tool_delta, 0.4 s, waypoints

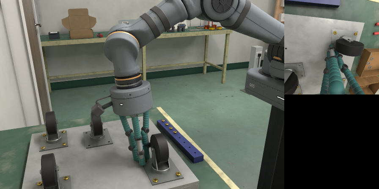R -10 389 556, 12 99 -6, 90 -14 -42, 17. Base. Camera 1215, -1 36 93, 100 2 0

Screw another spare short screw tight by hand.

R493503500500512414512 B500499500
